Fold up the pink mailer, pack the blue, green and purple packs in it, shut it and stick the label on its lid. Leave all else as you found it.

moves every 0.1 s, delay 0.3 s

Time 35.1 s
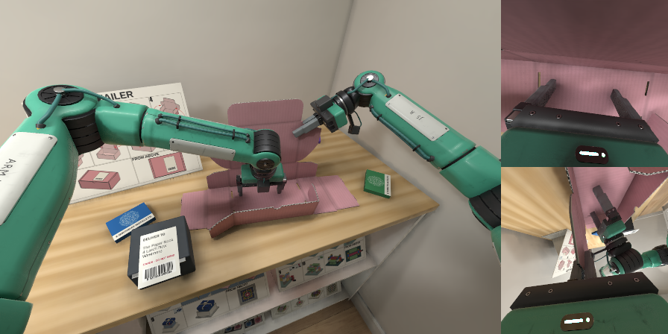C540 R530575381416552484518499402003e617572311 L508620363498596529600500510110e421542335

R502499515500493500500 L506506511501493500500
R501498512501493500500 L505505509501494500500
R501498508500495500500 L504505506500495500500
R501499505500497500500 L503506505
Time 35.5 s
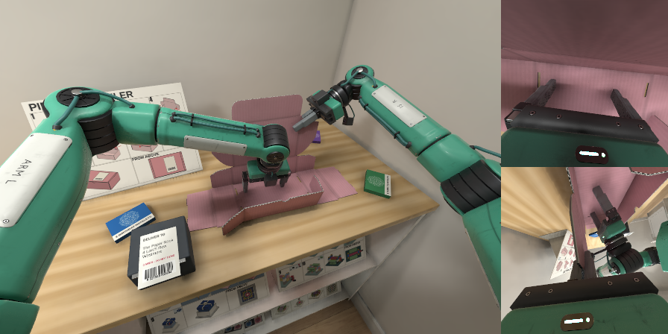C540 R531575389419553474529498404003e605568318 L512620368494596528598500521110e426543336

L501505502500498500500
hold
R500498499500499500500
hold
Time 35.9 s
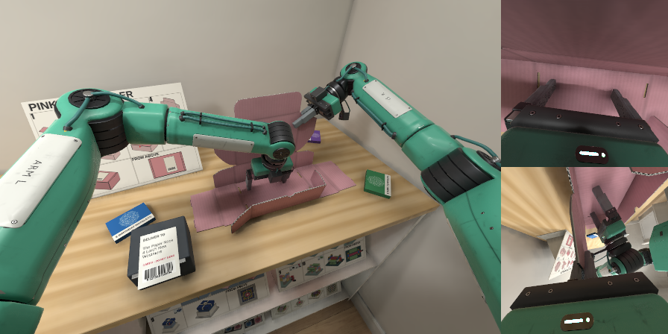C540 R532575392420553470534498406003e600566320 L513620371492596528596500527110e429544336

hold
R500502498501499498500 L499500499500500500460
R500505499502499497500 L499495499500500500460
R501506499 L499490499500500500460e501493499
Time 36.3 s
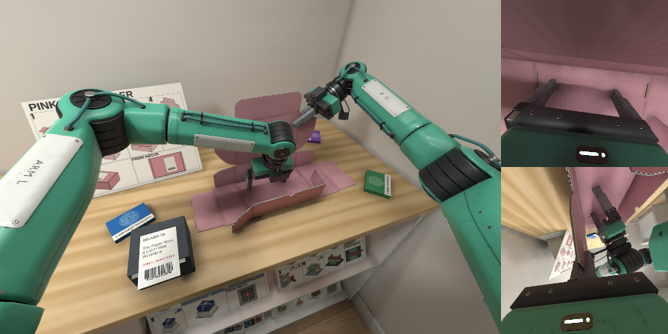C540 R532575392421553470535498406003e600566320 L514620371492596528596500527110e429544336

R500505498501500496500 L498486498499500500460
L494484491494497498460
L488481483488495496460
L485474475486495495471
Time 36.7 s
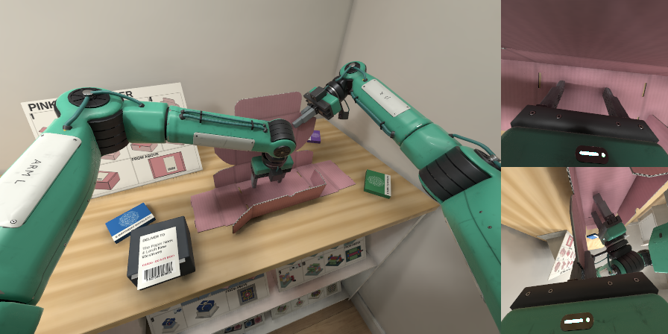C540 R532576393421554470535499406003e600566320 L513617371492596528596500527059e429541336

L485469468487497495500
R500505498 L488467462490499496500
L490467457492499497500e480487493
L493475452494500498500e485486493
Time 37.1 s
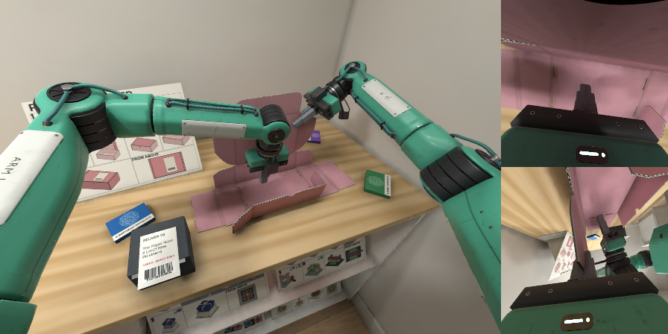C540 R532576392421554470535499406003e600565320 L509608363496599512594500533000e419539334

L496483449495500499500
L499492447
L501499446
L501511453
